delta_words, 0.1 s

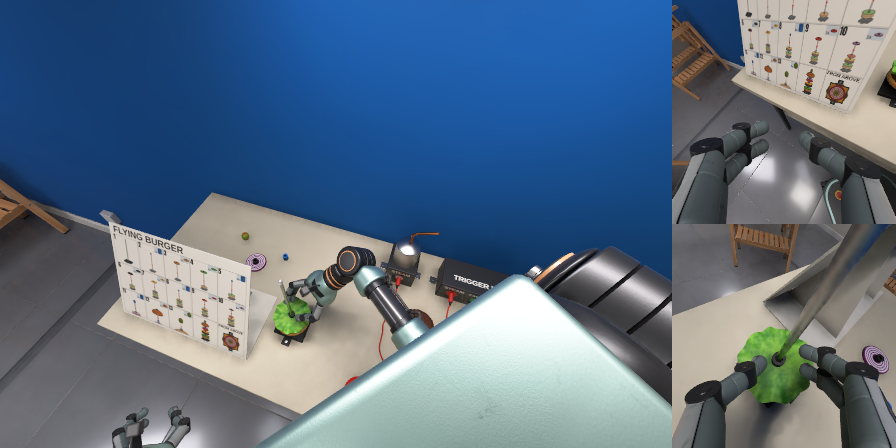R -110 736 289, -67 72 -19, -50 -25 83, 34, tips 0 -27 146, 12 24 146, -12 24 147. L -342 653 39, -36 69 63, 93 27 24, 32, tips 0 25 146, 12 -24 147, -12 -24 147. Base. Head -30 52. Camera 1700, 0 79 62, 100 0 0

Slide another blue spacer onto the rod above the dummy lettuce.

R right 18 up 19 away 12 tipaway 0 close 1t500501500i500499500m500500500 L right 0 open 1t500500500i500500500m500500500
